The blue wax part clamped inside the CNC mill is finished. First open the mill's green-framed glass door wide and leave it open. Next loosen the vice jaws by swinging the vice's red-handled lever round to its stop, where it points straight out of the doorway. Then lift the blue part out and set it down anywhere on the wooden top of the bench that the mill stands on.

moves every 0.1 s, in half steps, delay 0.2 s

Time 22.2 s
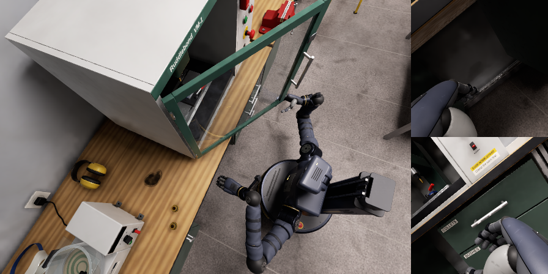C569 R582777394421517441438482577039t515520624i521574626m504574626r487575622l472577609e643854415 L503797288485598516583521449096t515512623i521394624m504394625r487393622l472396602e530785191

hold
hold
hold
hold
R487484506501498507500 L500514482507500499500
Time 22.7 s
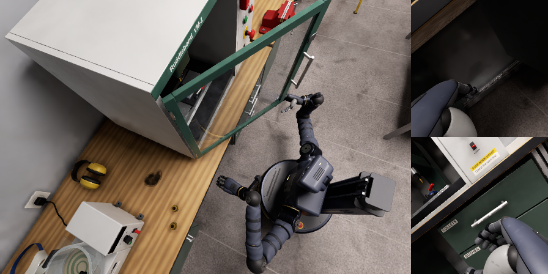C569 R582777394421517441438482577039t515520624i521574626m504574626r487575622l472577609e643854415 L503797288485598516583521449096t515512623i521394624m504394625r487393622l472396602e530785191

R471464512502494514500 L499528459514500498500
R452440518503488521500 L497546433521502497500
R439424521504484526500 L498556419527502495500
R431416512507480526500 L498562409529502493500
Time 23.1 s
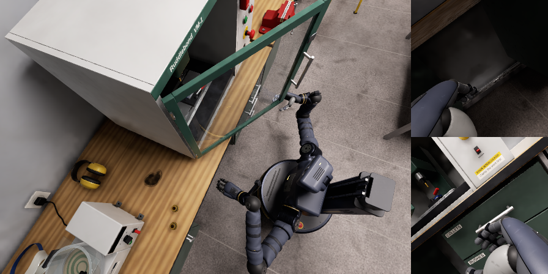C569 R578772395422512438437477574039t515520624i521574626m504574626r487575622l472577609e642853416 L502801282486596523583524450096t515512623i521394624m504394625r487393622l472396602e531790186

R429416498511478525500e444446515 L498564409529502493500
R430416484516476521500e413446510 L498564409530500495500
R430418471519474518500e389438501 L498564409530500495500
R433416463520474517500e383432493 L499562408530502495500e603638466
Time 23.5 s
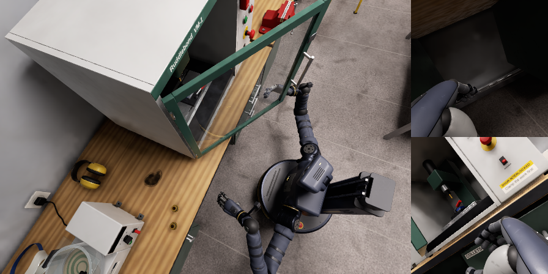C569 R564755397432504427432461562039t515520624i521574626m504574626r487575622l472577609e636843418 L502814265490590543584531455096t515512623i521394624m504394625r487393622l472396602e541817167

R432422461520474514500e387428479 L498566409529502493500e603636484
R438424456522476513500e397424470 L498564409530502492500e602626501
R451432453518480511500 L499564411530500492500e600612517
R482458449511486506500 L499564411530500495500e592602529
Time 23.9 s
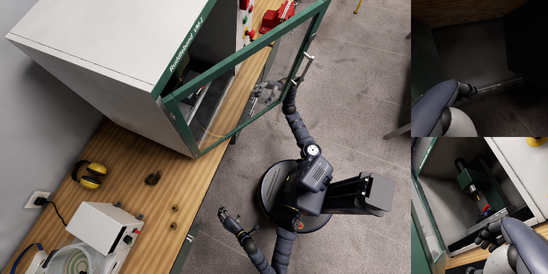C569 R550738388447509416427445540039t515520624i521574626m504574626r487575622l472577609e612829417 L502827246494578562585537462096t515512623i521394624m504394625r487393622l472396602e562847158

R513484451505494503500 L497562415527502495500e574584533
R529498454504500502500 L497550433520502496500e549558529
R533498455505500503500 L499532456514500498500e528536520
R535498451508498503500t501498500 L502516477
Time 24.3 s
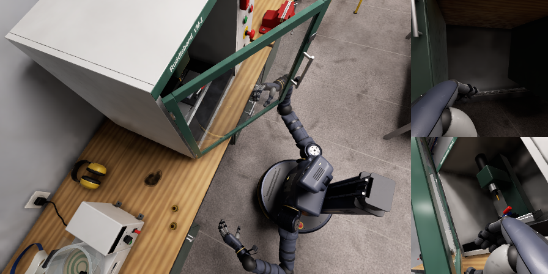C569 R548730378454514413426439529039t515520624i521574626m504574626r487575622l472577609e601819412 L502840228497563577586541470096t515512623i521394624m504394625r487393622l472396602e581869164

R534498451510496502500 L499506493502500499500
R538498440513496502500 L500500500
R542500429514496504500
R542498418515494502500
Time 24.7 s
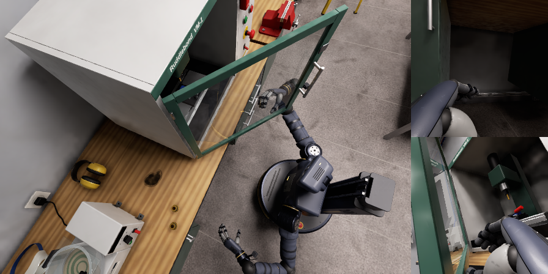C569 R555730367455519413427436524039t515520624i521574626m504574626r487575622l472577609e603818413 L502843224498559580586542472096t515512623i521394624m504394625r487393622l472396602e585874166

R538498416515494502500
R534498414517494504500
R533498413517494504500
R527498413515494502500
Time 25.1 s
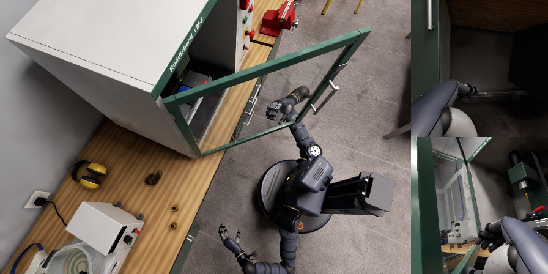C569 R563730352457527414428433515039t515520624i521574626m504574626r487575622l472577609e603813412 L502843224498560580586542472096t515512623i521394624m504394625r487393622l472396602e585874166

R523498411517494504500
R519498409517494504500
R518498408517492504500
R512498407517492504500
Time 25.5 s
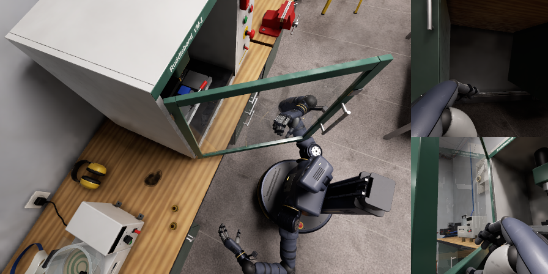C569 R569730331460537416430429502040t515519624i521574626m504574626r487575622l472577609e600804408 L502843224498560580586541472096t515512623i521394624m504394625r487393622l472396602e585874166

R506498407517492504500
R502498408517492504500i500500499
R499498408518492503500
R494498407518490503500
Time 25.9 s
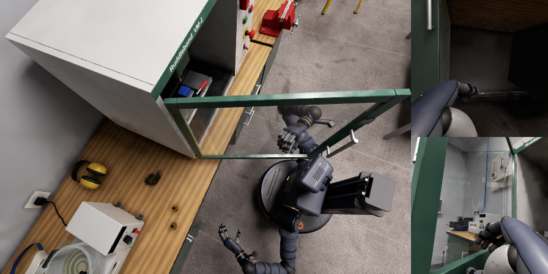C569 R572730314463546419431428491040t515519624i521574626m504574626r487575622l472577609e595793401 L502843224498560580586541472096t515512623i521394624m504394625r487393622l472396602e585874166

R491498407517490504500
R485498410517490504500
R482498409517490504500
R476498409517490504500e482462436
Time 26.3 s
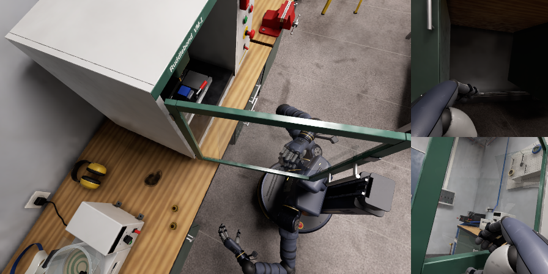C569 R570731292468557424435429475040t515519624i521574625m504574626r487575622l472577609e589783389 L502843224498560580586541472096t515512623i521394624m504394625r487393622l472396602e585874166

R473498412517490504500e502456448
R474498422514492504500e510458457
R476498436511494504500e500472455
R477500446510494502500e488484452
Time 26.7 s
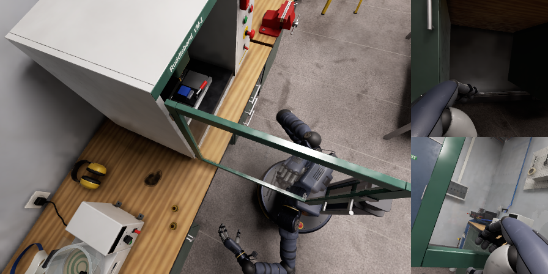C569 R565730273472565430439431461039t515519624i521574625m504574626r487575622l472577609e586774376 L502843224498560580586541472096t515512623i521394624m504394625r487393622l472396602e585874166

R476498452507494502500
R480498459507494502500
R482500468506496500500
R485500471506496500500
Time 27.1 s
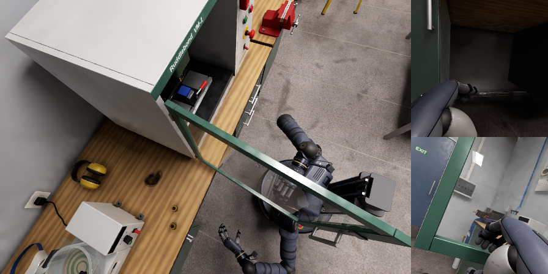C569 R560730262474570433442433453039t515519624i521574625m504574626r487575622l472577609e584769366 L502843224498560580586542472096t515512623i521394624m504394625r487393622l472396602e585874166

R485498473504496502500
R485498473504496502500
R489498478504496502500e504490480
R502500496504498502500e517486501
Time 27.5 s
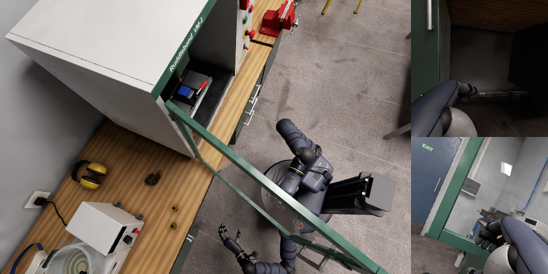C569 R557730255475572436444435449039t515519624i521574625m504574626r487575622l472577609e582768358 L502843224498560580586541472096t515512623i521394624m504394625r487393622l472396602e585874166

R517500517e520492520
R524498527e512498526
R520500525e507502523
R512500516502498499500e505502514
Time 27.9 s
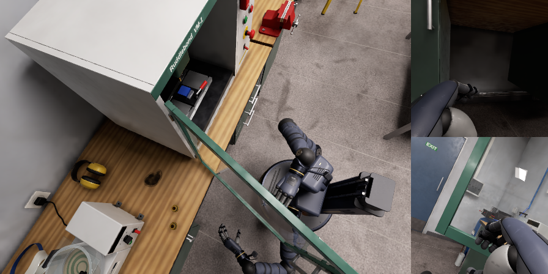C569 R558730255475574437445436446040t515519624i521574625m504574626r487575622l472577609e584766358 L502843224498560580586542472096t515512623i521394624m504394625r487393622l472396602e585874166

Re501500504
R501500502500500500500
hold
hold
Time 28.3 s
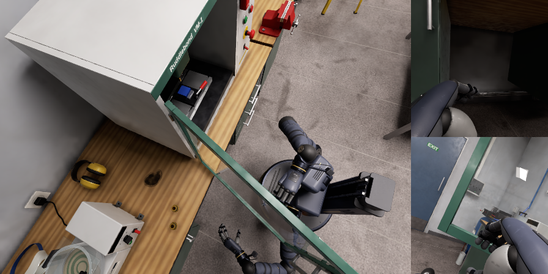C569 R560730258476574437445436446040t515519624i521574625m504574626r487575622l472577609e586766361 L502843224498560580586542472096t515512623i521394624m504394625r487393622l472396602e585874166

hold
R500494500 L500494500
R500486500e500488497 L500486500e497490500
R502478499e499478498 L500478500e500478500
R502470499e498468501 L501470502e501470502
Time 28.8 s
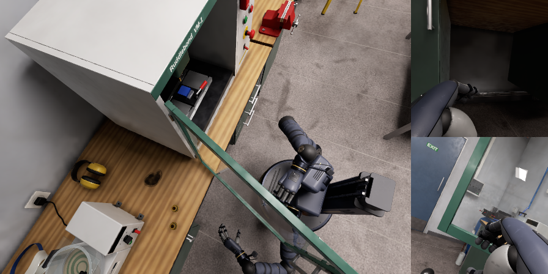C569 R560730258476574437445436446040t515519624i521574625m504574626r487575622l472577609e586766361 L502843224498560580586542472096t515512623i521394624m504394625r487393622l472396602e585873166

R500464500e500462500 L501464502e501462502
R500456500e502456499 L500456500e499456498
R501448502e503454495 L500448500e496452495
R500450500e502456493 L500450500e495454497
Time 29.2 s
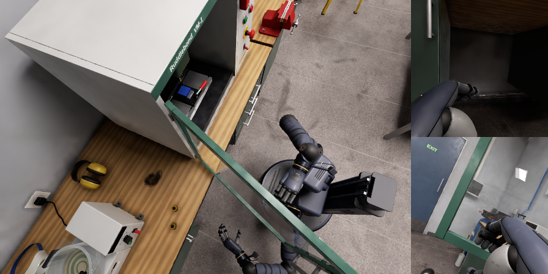C569 R561724258476574437445436446040t515519624i521574625m504574626r487575622l472577609e586760361 L502836224498560580586542472096t515512623i521394624m504394625r487393622l472396602e585867166

R500456500e500458497 L500456500e499458498
R500460500e500458500 L500460500e500460500
R501458502e500458500 L500458500e500460500
R500458500e500458500 L500456500e500458500
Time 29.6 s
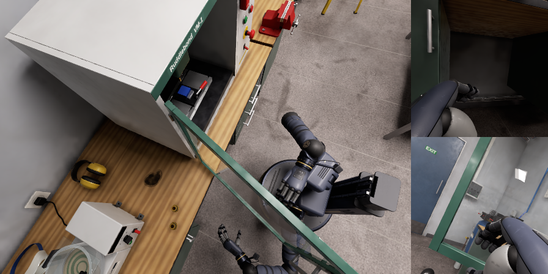C569 R560715258476574437445436446040t515519624i521574625m504574626r487575622l472577609e586750360 L502827224498560580586541472096t515512623i521394624m504394625r487393622l472396602e584858166

R500460500e498458501 L500458500e500458500
R500458500e500458500 L500458500e500458500
R500458500e500458500 L500460500e501460502
R500458500e500458500 L500458500e500458500
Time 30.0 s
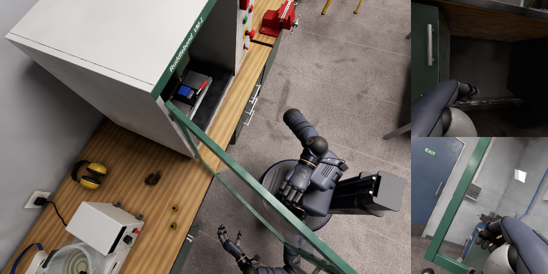C569 R561705258476574437445436446040t515519624i521574625m504574626r487575622l472577609e586741360 L502817224498560580586542472096t515512623i521394624m504394625r487393622l472396602e584849166

R500460500e500458500 L501460502e500458500
R501460502e500460500 L501460502e500460500
R501460502e500460500 L500460500e500460500
R500458500e500458500 L500458500e500458500
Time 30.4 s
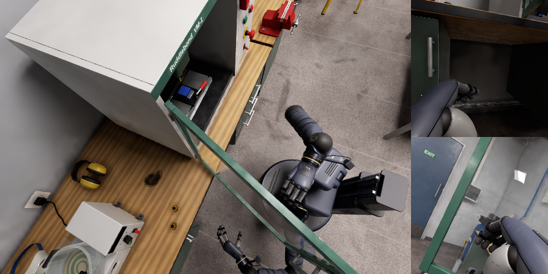C569 R560696258476574437445436446040t515519624i521574625m504574626r487575622l472577609e586732360 L502808224498560580586541472096t515512623i521394624m504394625r487393622l472396602e584840166

R500460500e498458501 L500458500e500458500
R500458500e500458500 L500458500e500458500
R500456500e502458499 L500458500e500458500
R500460500e500458500 L500460500e500460500
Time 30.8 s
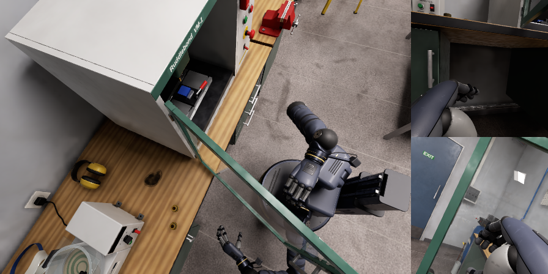C569 R560688258476574437445436446040t515519624i521574625m504574626r487575622l472577609e586724360 L502801224498560580586541472096t515512623i521394624m504394625r487393622l472396602e585831166

R500462500e498460501 L500460500e501460502
R501458502e500458500 L500458500e500458500
R501456502e502458499 L500456500e500458500
R500460500e500460500 L501460502e500460500
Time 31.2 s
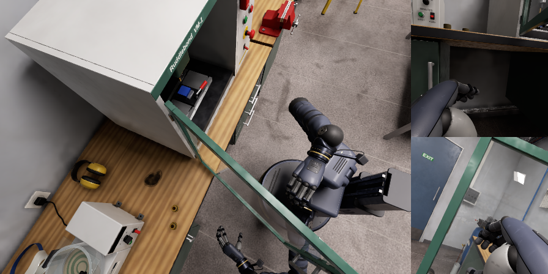C569 R560678258476574437445436446040t515519624i521574625m504574626r487575622l472577609e586715360 L502791224498560580586542472096t515512623i521394624m504394625r487393622l472396602e585822166

R500460500e500460500 L500460500e500460500
R500462500e498460501 L500462500e501460502
R501460502e498458501 L500460500e501460502
R500464500e498460504 L501464502e503462503
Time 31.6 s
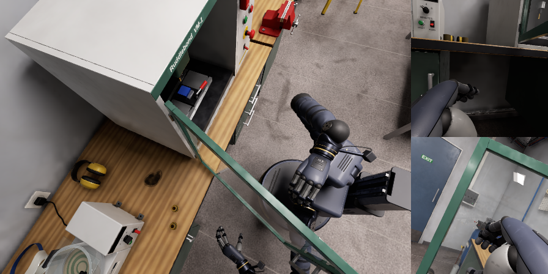C569 R560669258476574437445436446040t515519624i521574625m504574626r487575622l472577609e586706360 L502782224498560580586541472096t515512623i521394624m504394625r487393622l472396602e585813166

R500470500e498464507 L500470500e504466505
R500480500e498474504 L500478500e503476503
R500488503e498486501 L500488500e501486502
hold
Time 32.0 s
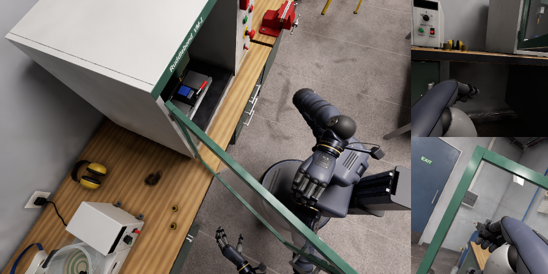C569 R561662258476574437445436446040t515519624i521574625m504574626r487575622l472577609e586698361 L502774224498560580586542471096t515512623i521394624m504394625r487393622l472396602e585805166

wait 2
R502498499
hold
R500496500 L500498500
R500492500e502492499 L500492500e500492500
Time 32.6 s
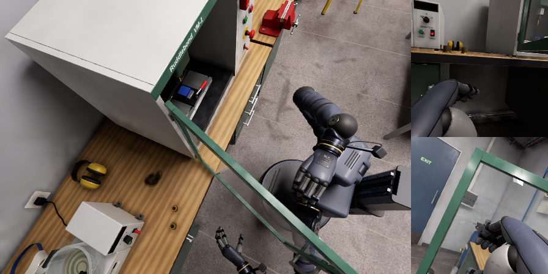C569 R561661258476574437445436446040t515519624i521574625m504574626r487575622l472577609e585696361 L502773224498560580586542472096t515512623i521394624m504394625r487393622l472396602e585804166

R500484500e500484500 L500484500e500484500
R501474502e500474500 L500474500e500474500
R501466502e500466500 L500466500e500466500
R500460500e500460500 L501458502e500460500
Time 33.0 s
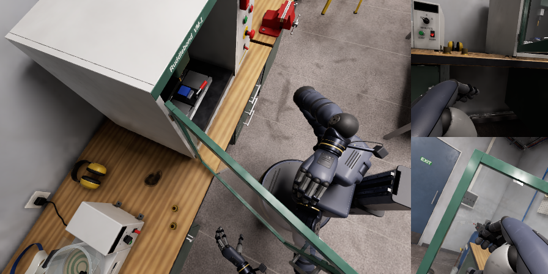C569 R560659258476574437445436446040t515519624i521574625m504574626r487575622l472577609e586694361 L502771224498560580586542472096t515512623i521394624m504394625r487393622l472396602e585802166

R500452500e502456496 L501452502e499454498
R500448500e502454493 L500448500e496452495
R500450500e503454495 L500450500e497454497
R500456500e502456499 L500456500e499458498
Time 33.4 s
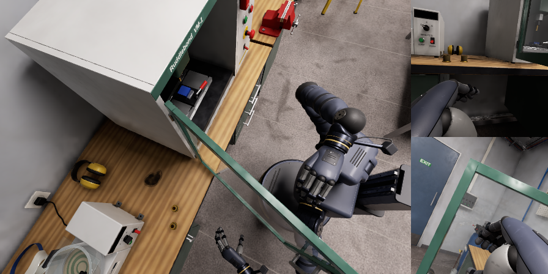C569 R560650258476574437445436446040t515519624i521574625m504574626r487575622l472577609e586686361 L502763224498560580586542472096t515512623i521394624m504394625r487393622l472396602e585794166

R501458502e500458500 L500458500e500460500
R501458502e500458500 L500458500e500458500
R500460500e498458501 L500458500e500460500
R500458500e500458500 L501458502e500458500
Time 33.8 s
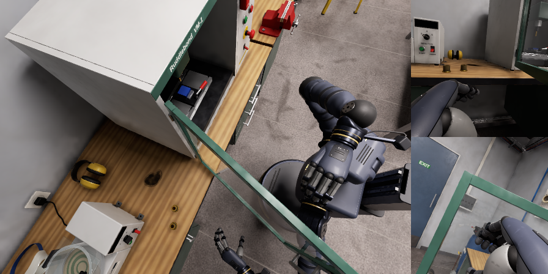C569 R560641258476574437445436446040t515519624i521574625m504574626r487575622l472577609e586677360 L502754224498560580586541472096t515512623i521394624m504394625r487393622l472396602e584784166

R500460500e500458500 L500460500e501460502
R500458500e500458500 L500458500e500458500
R500458500e500458500 L500458500e500458500
R501456502e500458497 L501456502e500456500
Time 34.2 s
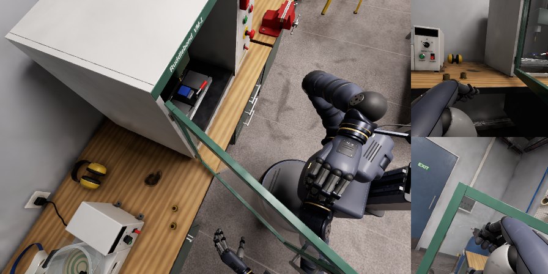C569 R560631258476574437445436446040t515519624i521574625m504574626r487575622l472577609e586668360 L502744224498560580586541472096t515512623i521394624m504394625r487393622l472396602e585775166

R501458502e500458500 L501458502e500458500
R500460500e500458500 L500460500e500460500
R500462500e498460501 L500462500e501462502
R500458500e500458500 L500458500e500460500
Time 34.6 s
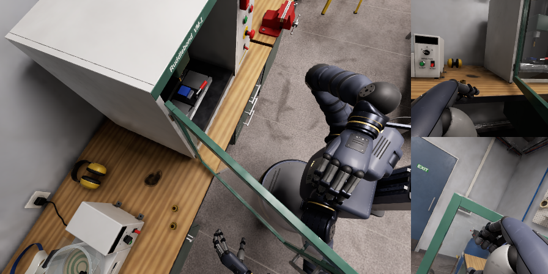C569 R561623258476574437445436446040t515519624i521574625m504574626r487575622l472577609e586659360 L502736224498560580586541472096t515512623i521394624m504394625r487393622l472396602e584766166

R500456500e502458499 L500456500e499456498
R501460502e500460500 L500458500e500458500
R501460502e498460501 L500460500e500460500
R500460500e500458500 L500460500e501460502
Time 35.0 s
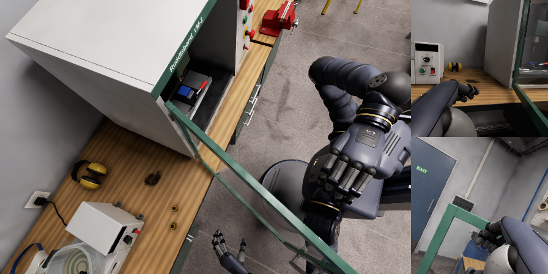C569 R560613258476574437445436446040t515519624i521574625m504574626r487575622l472577609e586650360 L502726224498560580586541472096t515512623i521394624m504394625r487393622l472396602e584758166

R500458500e500458500 L500458500e500458500
R500458500e500458500 L501458502e500458500
R500458500e500458500 L501458502e500458500
R500458500e500458500 L500458500e500458500
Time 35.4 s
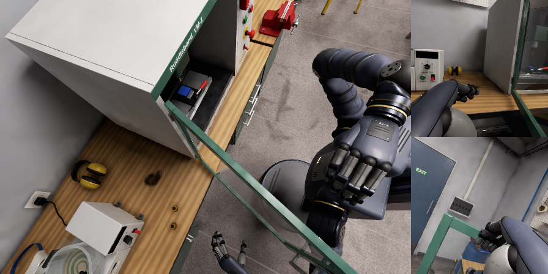C569 R560605258476574437445436446040t515519624i521574625m504574626r487575622l472577609e586642360 L502717224498560580586542472096t515512623i521394624m504394625r487393622l472396602e585749166

R501458502e500458500 L500458500e500458500
R501462502e498460501 L500462500e501460502
R500468500e497462505 L500468500e504464505
R500476500e498468507 L500474500e504470505
